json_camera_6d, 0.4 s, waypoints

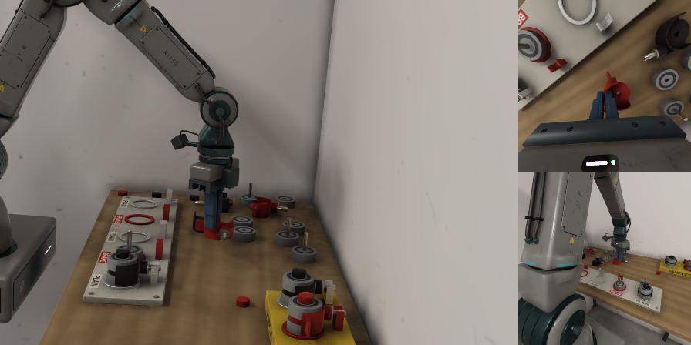R -90 95 1516, -7 97 24, 46 -19 87, 4. Camera 543, 8 -97 -24
{"arm": {"position": [-0.090, 0.095, 1.516], "rotation": [-0.886, -0.168, 0.431, 0.458, -0.187, 0.869], "gripper": 0.004}}

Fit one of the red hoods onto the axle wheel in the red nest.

{"arm": {"position": [-0.122, 0.085, 1.491], "rotation": [-0.993, -0.045, -0.106, -0.092, -0.254, 0.963], "gripper": 0.000}}
